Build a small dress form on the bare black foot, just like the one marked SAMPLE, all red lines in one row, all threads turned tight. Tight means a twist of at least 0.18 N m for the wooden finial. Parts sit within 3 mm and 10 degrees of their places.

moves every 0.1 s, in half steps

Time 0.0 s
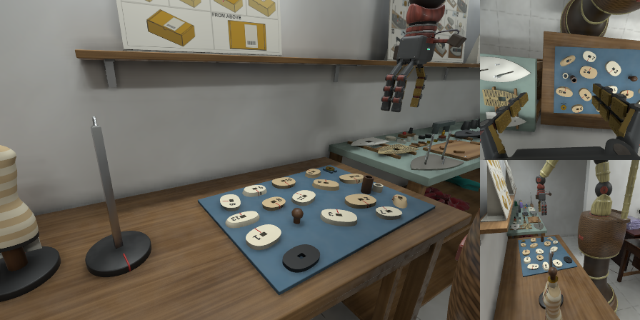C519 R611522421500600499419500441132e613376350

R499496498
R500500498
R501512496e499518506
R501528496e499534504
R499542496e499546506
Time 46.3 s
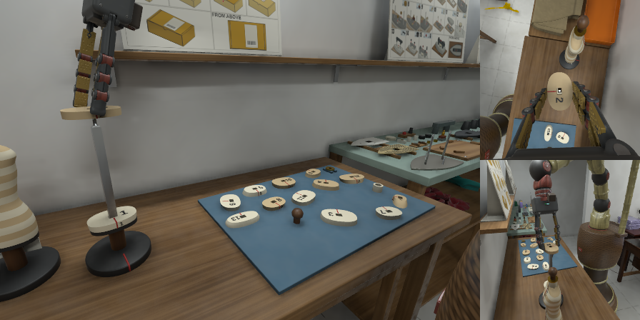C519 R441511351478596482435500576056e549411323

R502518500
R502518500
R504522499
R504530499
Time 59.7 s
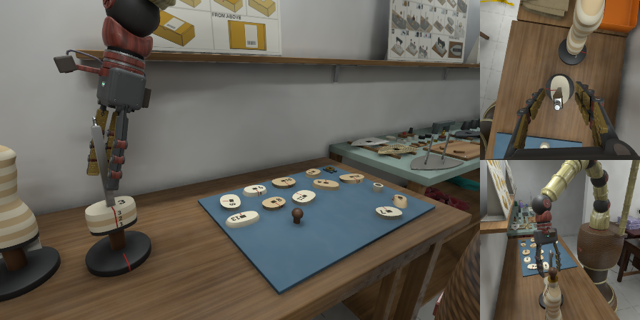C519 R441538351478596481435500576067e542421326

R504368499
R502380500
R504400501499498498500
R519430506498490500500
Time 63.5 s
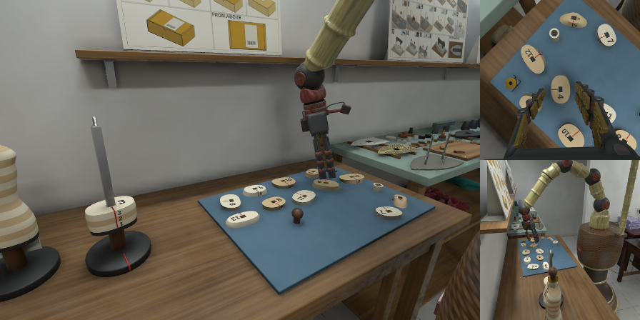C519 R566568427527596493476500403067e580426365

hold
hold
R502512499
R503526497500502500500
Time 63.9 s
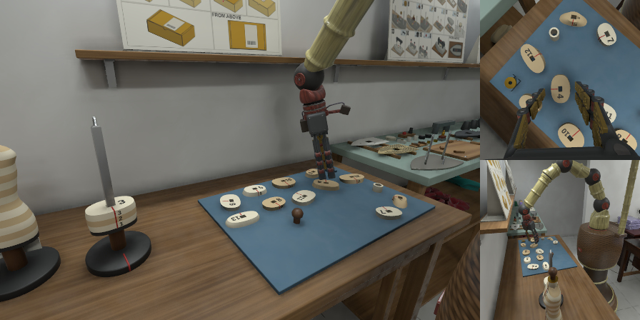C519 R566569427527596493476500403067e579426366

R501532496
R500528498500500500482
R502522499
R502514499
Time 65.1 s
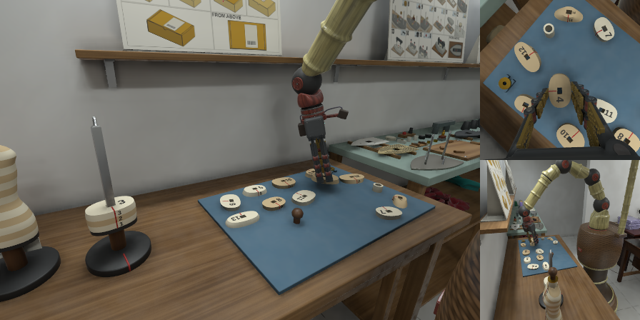C519 R563570424527596491470500405051e578426365

R424430439500538500500
R415432433498544500500
R411434432498546501500
R409434432498546501500
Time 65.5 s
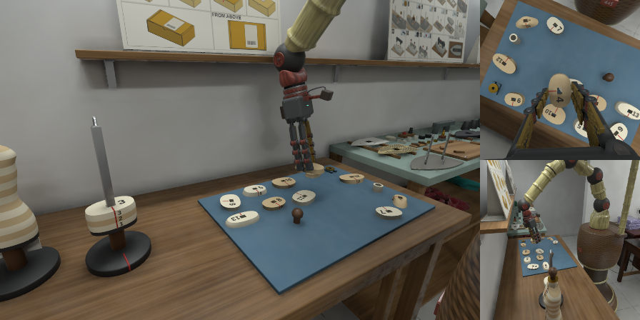C519 R546556411523596484442501418051e573419356

R409434434498548501500
R406436435498548501500
R404436437498550501500
R403436438498550501500
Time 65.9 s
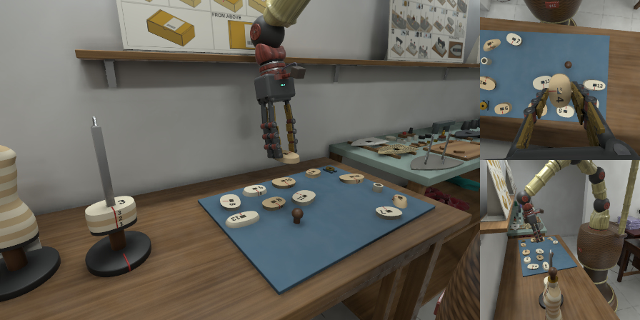C519 R525542398517596478417501444051e569414347

R403436442498550501500
R403438442497550503500
R401440442497552503500
R401440442498552501500
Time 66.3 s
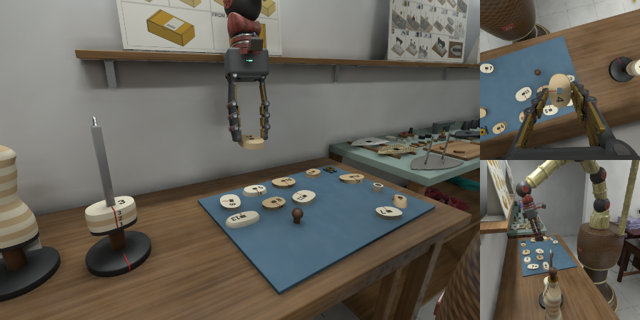C519 R503530386507596473403501477051e566411341

R401440442498552501500
R400440444498550501500
R400440444498550501500
R400440444497552503500
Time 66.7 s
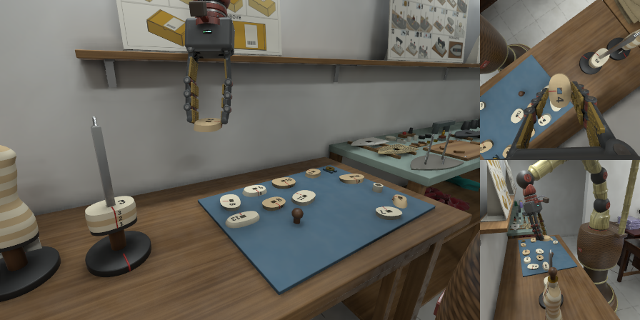C519 R481518374497596473401501515051e561409334

R401440442499552504500
R398442443500552502500
R397452441498552501500
R399464441497552503500
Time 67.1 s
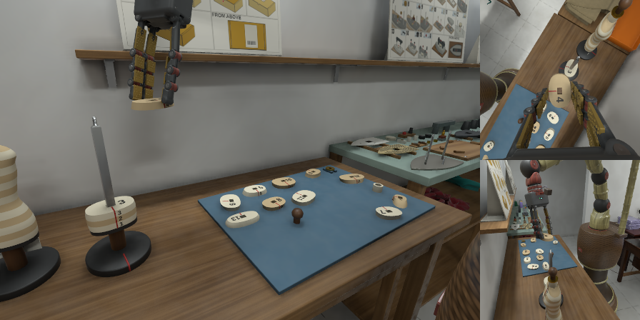C519 R459506362487596476414501551051e556408328

R410484444499548504500
R425498450500542502500
R451512464500528502500
R472516479500516502500
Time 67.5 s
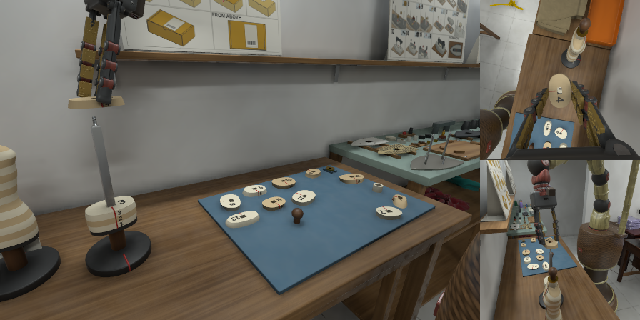C519 R442506352480596481433501574051e550411323

R492510492500508502500
hold
hold
R502496499500500502500
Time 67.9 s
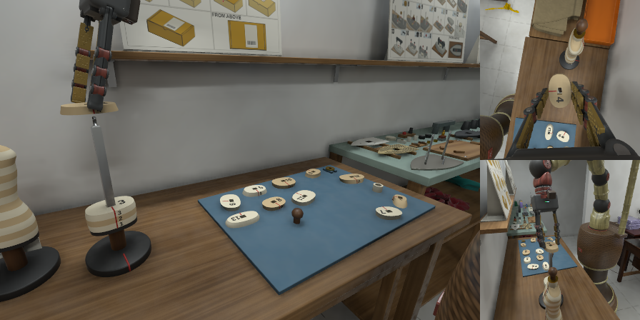C519 R441508351479596482436500576051e549411323

hold
hold
R506502501
R508510502
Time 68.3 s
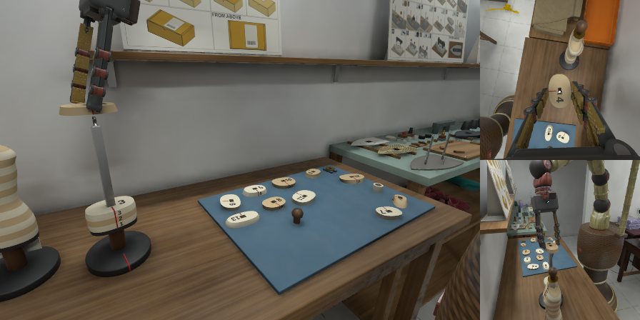C519 R441508351478596481436500576051e549411323

R506516501
R504518499
R502518499
R502518499
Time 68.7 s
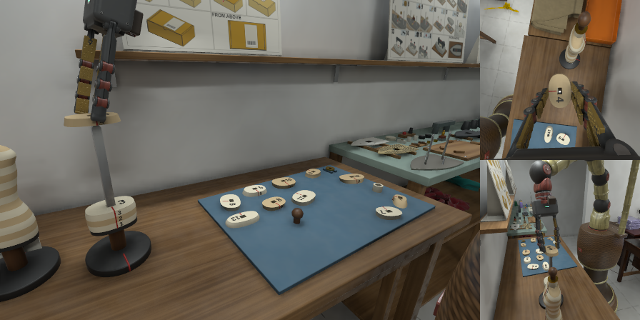C519 R441513351478596481436500576051e548412323

R504526499
R504536499
R502556499
R500572498
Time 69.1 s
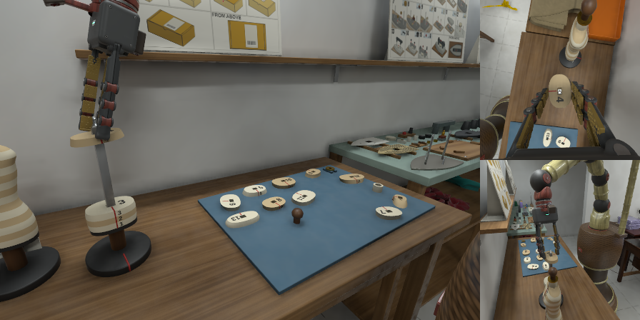C519 R441522351479596481435500576051e546415324

R500582498
R500584498
R502580499
R502572499
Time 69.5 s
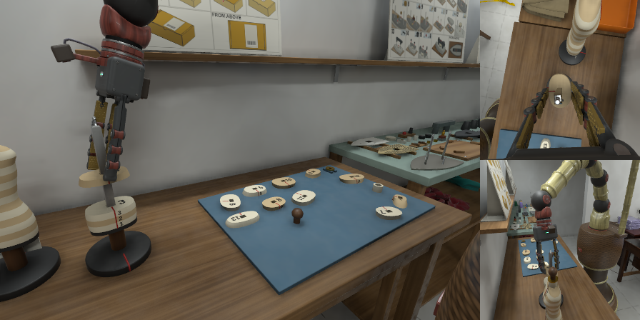C519 R441540351479596481435501576051e541422327

R502556499
R500540498501500502513
R500524498
R500512498
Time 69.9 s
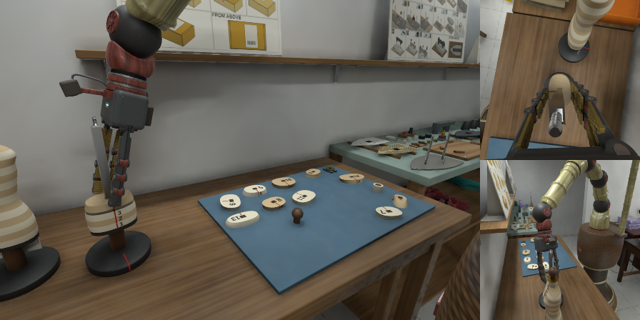C519 R441551351478596482435500576051e538426328

R500502498
R504498501500500500500
hold
hold
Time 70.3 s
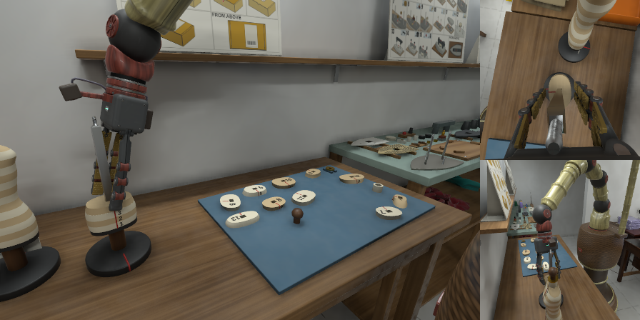C519 R441552351478596482435500576064e538427328

hold
R502496499
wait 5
R504494499
hold
hold
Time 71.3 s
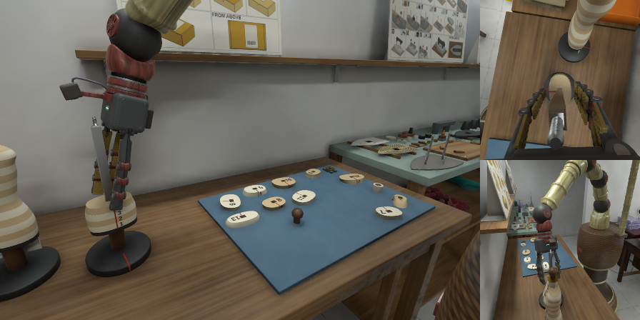C519 R441551351478596482435500576064e538427328

R504496501
hold
R502492500
R502474499
R505450497
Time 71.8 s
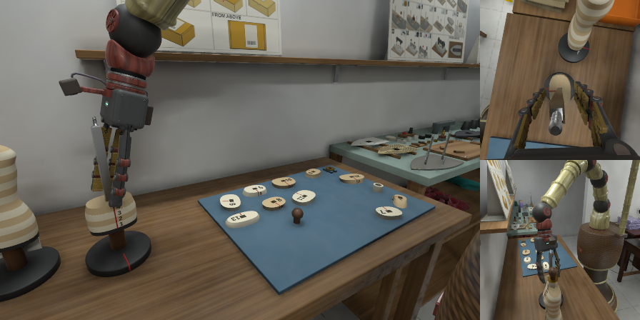C519 R441548351478596482435500576064e538426328

R505414497
R505390497
R502374499
R502374499
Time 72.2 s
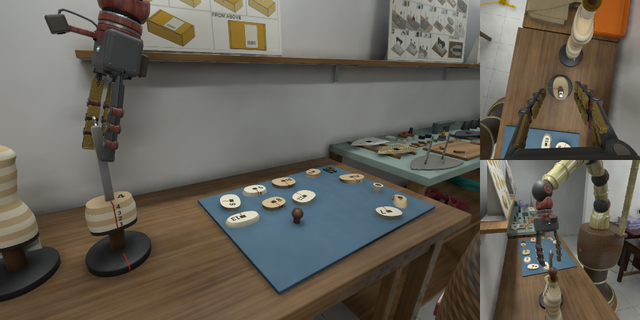C519 R441525351478596482435499576064e545417325

R502388500
R506410501
R520444513
R534476529498502500497
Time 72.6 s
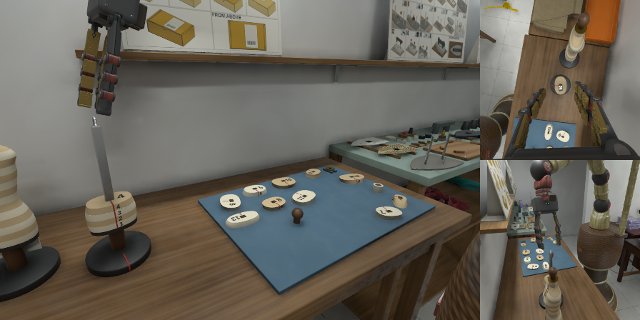C519 R444510353478596482436500576064e550411323

R554510550498506500500
R569538563500508500500
R580554572500508500500
R581560574500510500500
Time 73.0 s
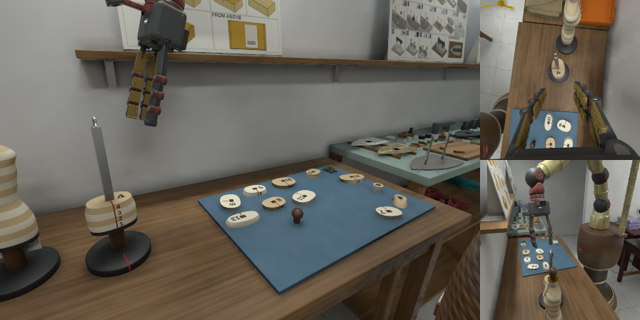C519 R458519367477596483440500580061e557409328

R581562574500510500500
R582564572502508499500
R582566572502508499500
R582566572502508499500
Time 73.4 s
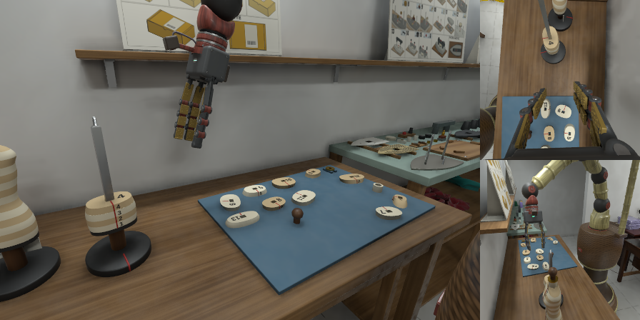C519 R474532380476596484445500583061e562410335

R581564574502510500500
R582566572500510500500
R582566572500508498500
R582568572502508499500
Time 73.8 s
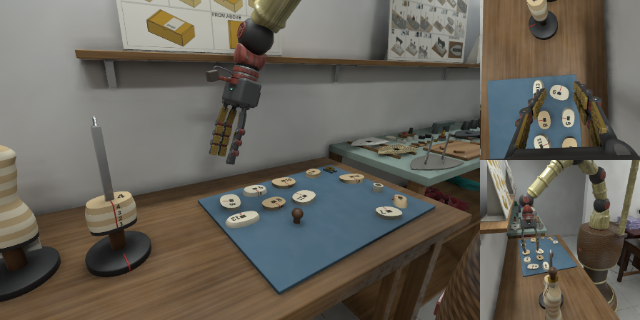C519 R493548398475596485451501587061e566415346

R580568572502510500500
R578566570502510500500
R568558561502508499500
R556550550502506499500
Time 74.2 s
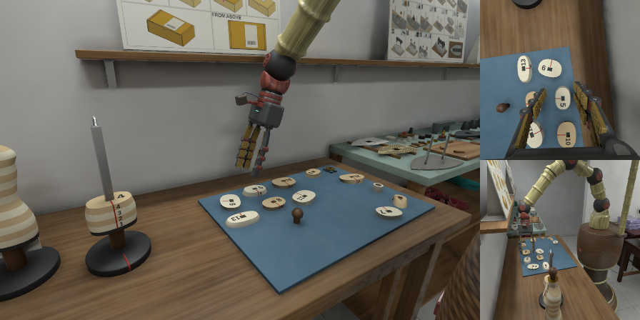C519 R508563412474596487457500590061e570422357

R537540533
R523528518
R511514507
hold
